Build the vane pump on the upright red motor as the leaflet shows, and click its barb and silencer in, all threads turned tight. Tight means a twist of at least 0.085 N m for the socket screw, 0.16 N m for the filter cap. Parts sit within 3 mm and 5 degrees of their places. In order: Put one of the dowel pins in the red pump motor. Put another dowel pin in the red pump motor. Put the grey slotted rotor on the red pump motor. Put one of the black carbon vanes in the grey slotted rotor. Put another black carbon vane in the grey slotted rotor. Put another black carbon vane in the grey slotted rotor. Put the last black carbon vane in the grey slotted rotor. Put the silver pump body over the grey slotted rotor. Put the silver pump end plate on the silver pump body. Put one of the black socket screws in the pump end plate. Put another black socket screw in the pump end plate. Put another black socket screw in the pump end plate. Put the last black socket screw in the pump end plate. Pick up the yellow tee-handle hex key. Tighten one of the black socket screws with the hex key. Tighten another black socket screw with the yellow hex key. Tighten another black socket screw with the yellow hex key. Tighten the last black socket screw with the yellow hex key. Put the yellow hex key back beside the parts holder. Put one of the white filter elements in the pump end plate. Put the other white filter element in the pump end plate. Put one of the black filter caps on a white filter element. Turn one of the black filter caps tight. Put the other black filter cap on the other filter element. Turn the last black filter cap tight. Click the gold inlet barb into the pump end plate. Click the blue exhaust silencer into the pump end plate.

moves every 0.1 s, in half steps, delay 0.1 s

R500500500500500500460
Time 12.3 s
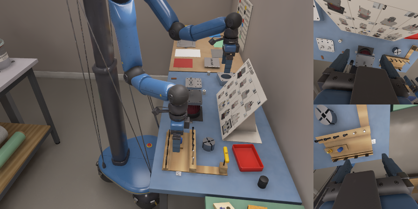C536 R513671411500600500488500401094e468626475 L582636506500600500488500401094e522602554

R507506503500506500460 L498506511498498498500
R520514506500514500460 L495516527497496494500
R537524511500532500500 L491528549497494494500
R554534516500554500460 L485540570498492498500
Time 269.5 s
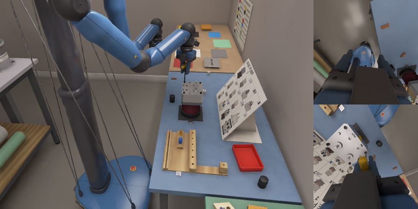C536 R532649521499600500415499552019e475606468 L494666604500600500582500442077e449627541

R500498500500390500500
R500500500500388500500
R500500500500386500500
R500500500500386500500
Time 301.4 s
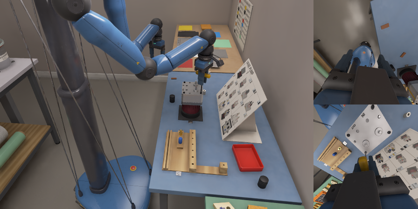C536 R550649492499600501554499584019e482607454 L493666604500600500582500442077e449627541

R500508500500478500500
hold
hold
hold
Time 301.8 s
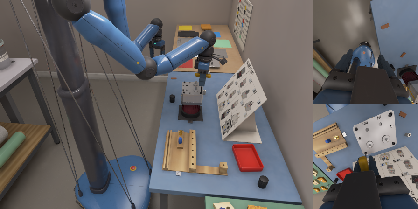C536 R550650492499600501528500596019e482607454 L493666604500600500582500442077e449627541

R498500500500548500500
R498500500500598500500
R500500500500612500500
R500500500500612500500
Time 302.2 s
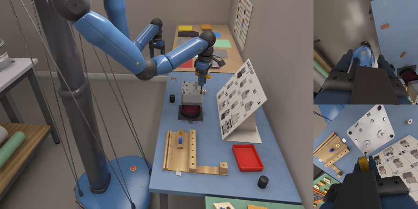C536 R550650492499600501561499579019e482608454 L493666604500600500582500442077e449627541

R500500500500614500500
R500500500500614500500
R500500500500614500500
R500500500500614500500
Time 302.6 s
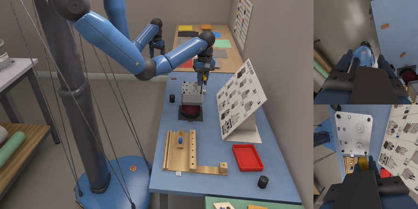C536 R550650492501600501600499504019e481608454 L493666604500600500582500442077e449627541

R500500500500616500500
R500500500500614500500
R500500500500614500500
R498500500500614500500
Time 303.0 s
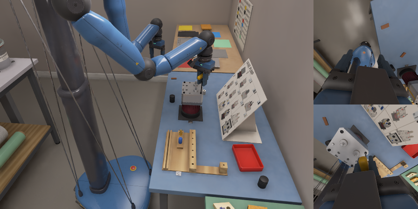C536 R550650492501600500567499426019e481608454 L493666604500600500582500442077e449627541

R498500500500614500500
R498500500500614500500
R500500500500614500500
R500500500500614500500
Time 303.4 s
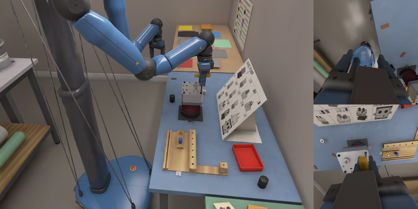C536 R550650492501600499485499401019e481608455 L493666604500600500582500442077e449627541

R498500500500614500500
R498500500500614500500
R498500500500614500500
R498500500500614500500
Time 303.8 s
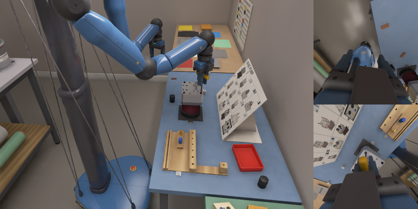C536 R550650492500600498414499449019e482607455 L493666604500600500582500442077e449627541

R498500500502614500500
R498500500502616500500
R500500500500614502500
R500498500500606502500
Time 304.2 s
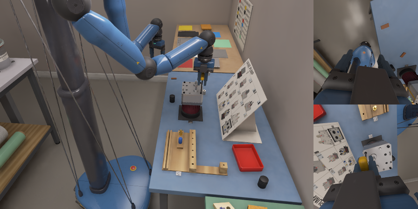C536 R550650492499600499406500534019e482607455 L493666604500600500582500442077e449627541

R498494500500562500500
R498488500500508500500
R498490500500450500500
R500496500500406500500
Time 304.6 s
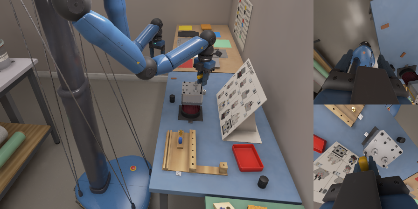C536 R550649492498600500431499572019e482607455 L494666604500600500582500442077e449627541

R500498500500390500500
R500498500500388500500
R500500500500386500500
R500500500500386500500
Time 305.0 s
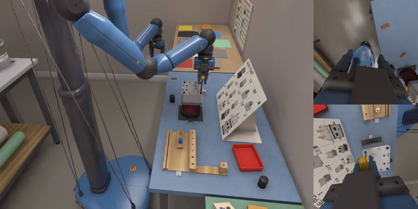C536 R550649492499600499400499502019e482607455 L493666604500600500582500442077e449627541

R500500500500388500500
R500498500500388500500
R500498498500386500500
R500500498500386500500
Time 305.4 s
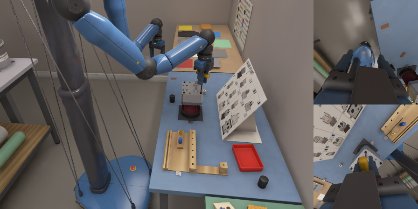C536 R550649492501600499434499425019e482607455 L493666604500600500582500442077e449627541

R500500500500386502500
R500500500500386502500
R500500500500388500500
R500498500500388500500
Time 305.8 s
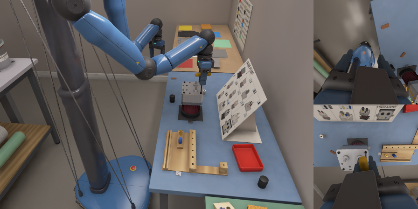C536 R550649492501600500516499401019e481607455 L493666604500600500582500442077e449627541

R498498500500386500500
R498500500500386500500
R500500500500386500500
R500500500500386500500
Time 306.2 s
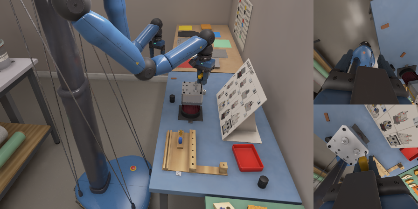C536 R550649492501600500586499449019e481608454 L493666604500600500582500442077e449627541

R500498500500386500500
R500498498500388500500
R500500498502388500500
R498500500500386500500
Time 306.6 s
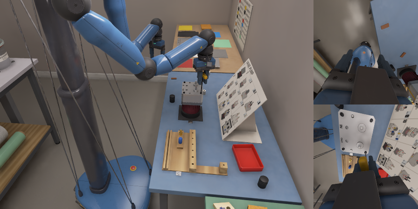C536 R550649492500600501594499533019e481608454 L493666604500600500582500442077e449627541

R498500500500386500500
R500500500500394500500
R500504500500436500500
R500508500500478500500
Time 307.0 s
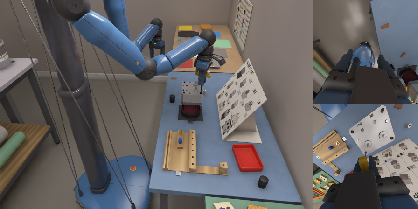C536 R550649492499600501537499593019e482607454 L493666604500600500582500442077e449627541

R500506500
hold
hold
R500500500500548500500
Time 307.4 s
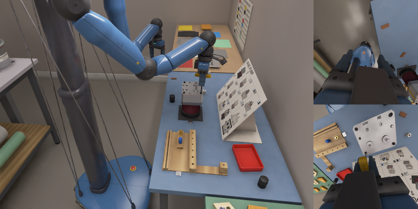C536 R550650492499600501528500596019e482607454 L493666604500600500582500442077e449627541

R500500500500598500500
R500500500500614500500
R500500500500614500500
R500500500500614500500
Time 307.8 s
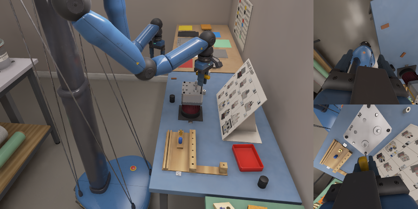C536 R550650492500600501577499564019e481608454 L493666604500600500582500442077e449627541

R500500500500614500500
R500500500500614500500
R500500500500614500500
R500500500500614500500
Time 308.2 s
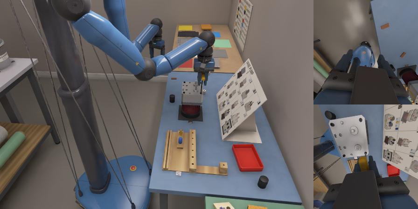C536 R550650492501600501598499482019e481608454 L493666604500600500582500442077e449627541

R498500500500614500500
R498500500500614500500
R498500500500614500500
R500500500500614500500
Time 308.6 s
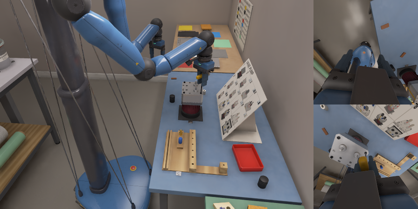C536 R550650492502600500549499413019e481608454 L493666604500600500582500442077e449627541

R500500500500614502500
R498500500500614500500
R498500500500614500500
R498500500500616500500
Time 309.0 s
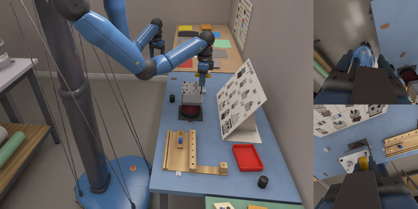C536 R551650492501600499464499407019e481608455 L493666604500600500582500442077e449627541

R498500500500616500500
R498500500500614500500
R498500500500614500500
R498500500502614502500
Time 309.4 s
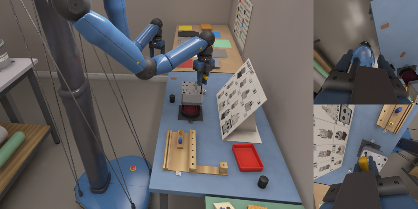C536 R550650492500600498405499469019e482607455 L493666604500600500582500442077e449627541

R498500500502614502500
R498500500500614500500
R498500500500606500500
R498494500500562500500
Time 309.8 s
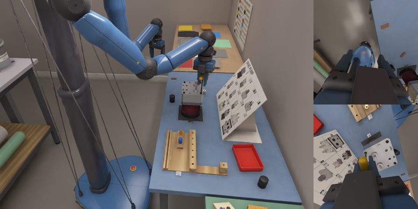C536 R550650492499600499416499554019e482607455 L493666604500600500582500442077e449627541

R500490500500508502500
R500490500500450502500
R500494500500406500500
R500498500500390500500
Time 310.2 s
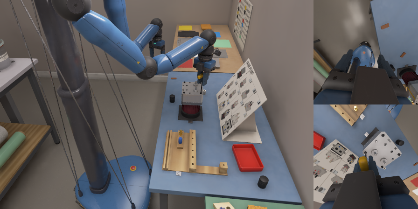C536 R550649492498600500421499562019e482607455 L493666604500600500582500442077e449627541

R500498500500388500500
R500500500500386500500
R500500500500386500500
R500500500500386500500
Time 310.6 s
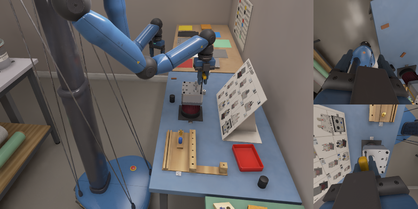C536 R550649492499600498402499480019e482607455 L493666604500600500582500442077e449627541

R500498500500386500500
R498498498500388500500
R498498498500388500500
R500500500500386500500
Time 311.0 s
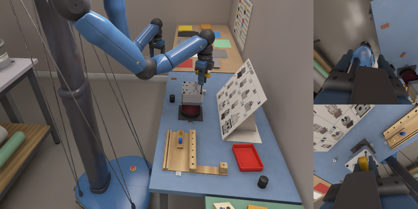C536 R550649492501600498452499412019e481607455 L493666604500600500582500442077e449627541

R500500500500386502500
R500500500500386502500
R500500500500386500500
R500500500500386500500
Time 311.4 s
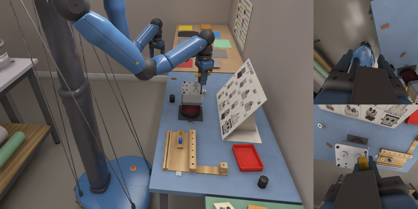C536 R550649492501600500537499407019e481608455 L493666604500600500582500442077e449627541

R500498500500386500500
R500498500500386500500
R498500500500386500500
R498500500500388500500
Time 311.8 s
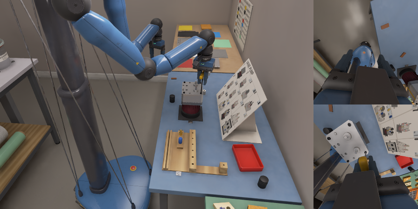C536 R551649492501600501595499469019e481608454 L493666604500600500582500442077e449627541

R500500500500388500500
R500498500500386500500
R500498498500386500500
R500500498500386500500
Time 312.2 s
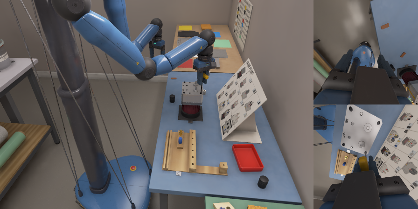C536 R550649492500600501585499553019e481608454 L493666604500600500582500442077e449627541

R500502500500394502500
R500504500500436500500
R500508500502478500500
hold
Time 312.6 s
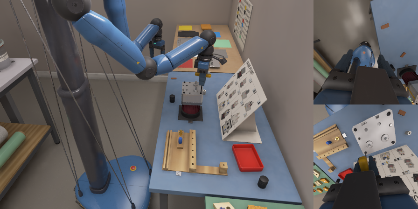C536 R550650492499600501530500595019e482607454 L493666604500600500582500442077e449627541

R500502500500500500500
hold
hold
R500500500500548500500
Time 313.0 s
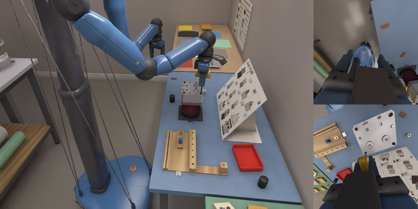C536 R550650492499600501528499596019e482607454 L493666604500600500582500442077e449627541

R500500500500596500500
R500500500500610500500
R500500500500610500500
R500500500500612500500
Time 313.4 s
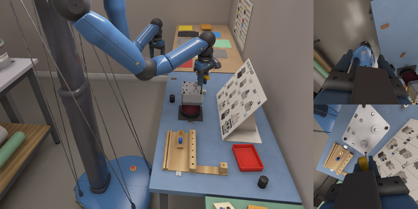C536 R550650492500600501582499557019e481608454 L493666604500600500582500442077e449627541

R500500500500612500500
R498500500500612500500
R498500500500612500500
R500500500500610500500
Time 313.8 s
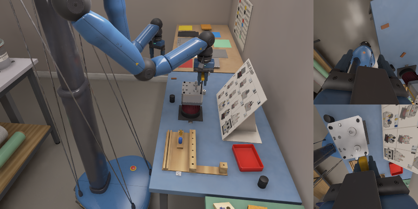C536 R550650492501600501597499474019e481608454 L493666604500600500582500442077e449627541

R500500500500610502500
R500500500500612500500
R498500500500612500500
R498500500500612500500
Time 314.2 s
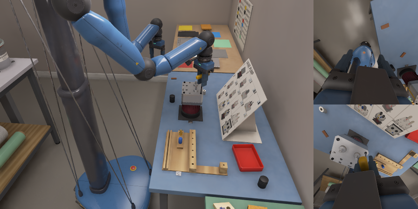C536 R550650492502600500544499410019e481608454 L493666604500600500582500442077e449627541

R498500500500612500500
R498500500500612500500
R498500500500610502500
R498500500500610502500
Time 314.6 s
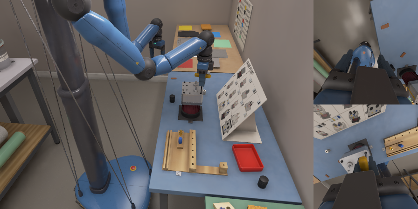C536 R550651492501600499461499408019e481608455 L493666604500600500582500442077e449627541

R498500500500612500500
R498500500500612500500
R498500500500612500500
R498500500500612500500
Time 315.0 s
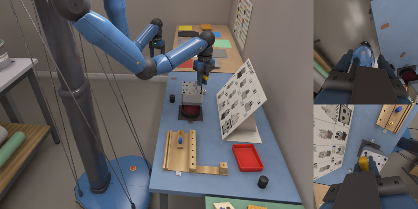C536 R550651492500600498405499470019e482607455 L493666604500600500582500442077e449627541

R498500500500612500500
R498500500500610502500
R498500500502604502500
R498500500500566500500
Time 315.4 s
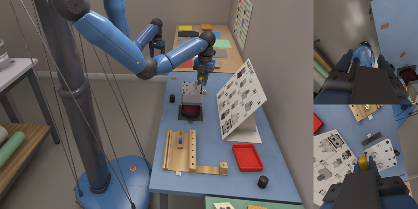C536 R550651492499600499414499551019e482607455 L493666604500600500582500442077e449627541

hold
R500500500500506502500
hold
hold
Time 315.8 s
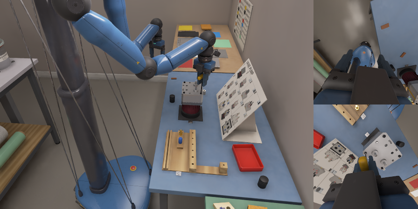C536 R550651492499600500425499566019e482607455 L493666604500600500582500442077e449627541

R498498500500496500500
R498498500500492500500
hold
hold
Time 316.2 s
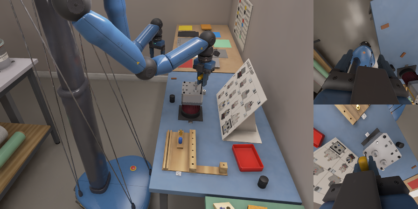C536 R550651492499600499423499563019e482607455 L494666604500600500582500442077e449627541

R500488498500498500500
R502480491
R507490472500496500500
R511508451500494500500
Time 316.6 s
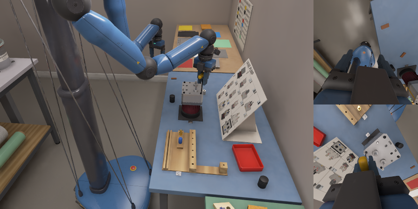C536 R551648490499600499422499562019e482607455 L493666604500600500582500442077e449627541

R515522428500492500500
R516530413500488500500
R515534408500484500500
R514534406500484500500
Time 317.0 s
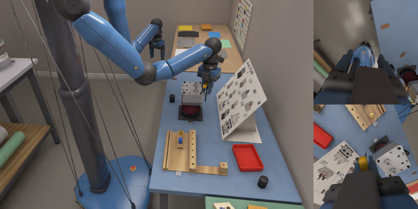C536 R554653474499600500417499556019e482610447 L493666604500600500582500442077e449627541

R514532406500482500500
R512532406498480500500
R512532406498480498500
R512532406500480500500
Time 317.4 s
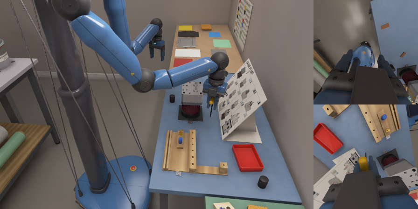C536 R557661452498600499410499543019e480612438 L493666604500600500582500442077e449627541

R512534406500480500500
R512532406500480498500
R510532406500482498500
R510532406500482500500
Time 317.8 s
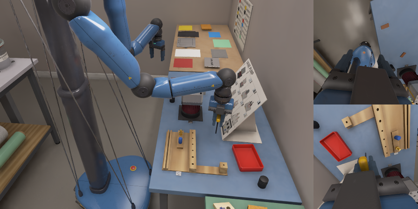C536 R560669431499600499404499529019e481613430 L493666604500600500582500442077e449627541

R510532406498482500500
R511532408498484500500
R508532417500488498500
R507528429500492498500
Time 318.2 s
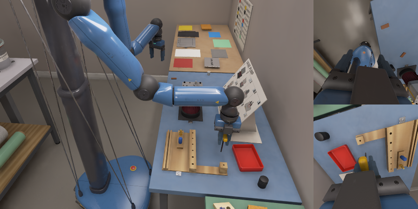C536 R562676411499600499401499516019e484611422 L493666604500600500582500442077e449627541

R505522454
R502516477498498500500
R500510492
R500504498500498500500
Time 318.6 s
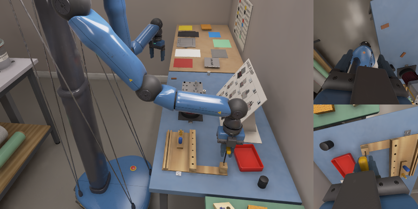C536 R563681402499600499401499513019e486608417 L493666604500600500582500442077e449627541

hold
hold
hold
R500504500
R500508502500502500500
